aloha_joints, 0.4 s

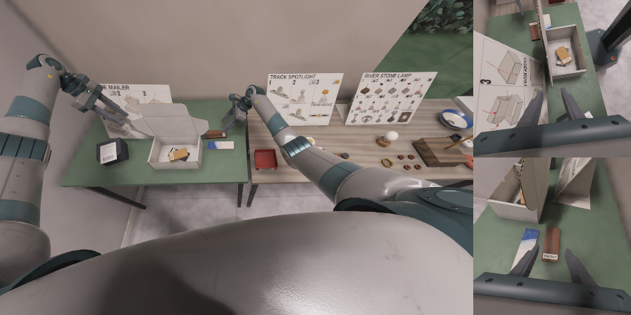R joints 40 8 -24 61 -125 81 -67, 719 -45 85, 7 60 -80, 99 -12 0, 67. L joints 63 37 -41 47 -104 100 -98, 722 421 226, -6 -39 -92, -99 16 0, 47. Torso joints 857. Base. Camera 122 -10 784, 47 -9 -88, -18 -98 0
[1.094, 0.651, -0.714, 0.822, -1.820, 1.740, -1.706, 0.36, 0.703, 0.141, -0.419, 1.067, -2.175, 1.416, -1.171, 0.53, 0.857, 0.000, 0.000, 0.000]

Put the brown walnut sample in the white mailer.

[1.095, 0.651, -0.714, 0.820, -1.820, 1.740, -1.707, 0.36, 0.711, 0.109, -0.436, 0.990, -2.182, 1.365, -1.206, 0.53, 0.857, 0.000, 0.000, 0.000]
